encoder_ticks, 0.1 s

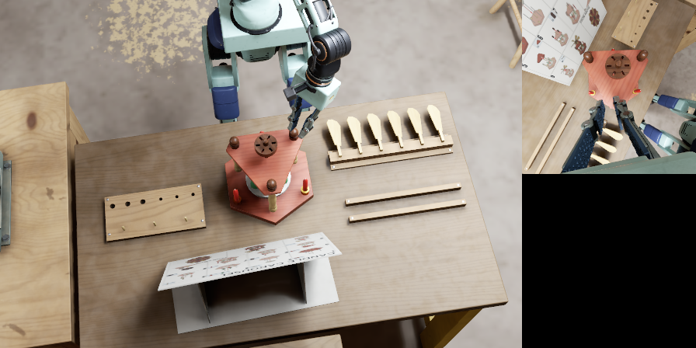R joints -14 10 4 110 -21 59 75, 464 53 250, 14 -26 -96, -73 -68 8, 21. Torso joints 396. Base. Camera 1286 -96 1747, -43 2 -90, 14 99 -4
1894,2157,2099,3298,1814,2723,2902,21,396,0,0,2048

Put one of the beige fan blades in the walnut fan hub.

1872,2180,2132,3336,1829,2659,2851,21,396,0,0,2048
